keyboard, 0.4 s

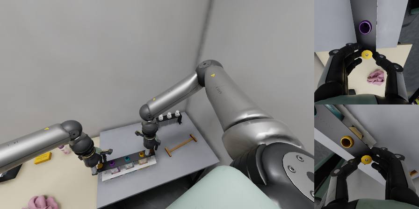R -34 668 346, 1 100 1, 39 -1 92, 25, tips 0 -22 145, 23 20 146, 0 20 147, -23 19 146. L -310 668 257, 0 100 1, 17 1 -99, 26, tips 0 23 145, 23 -19 147, 0 -20 147, -23 -18 147. Base. Camera 1660, 0 66 75, 100 0 0

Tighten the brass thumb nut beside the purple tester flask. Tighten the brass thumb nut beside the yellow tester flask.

R> x18 thumb 0 22 -12 index 0 -10 -4 middle 0 -12 -5 ring 0 -11 -4 L> x18 thumb 0 -20 -8 index 0 8 -3 middle 0 10 -3 ring 0 12 -4
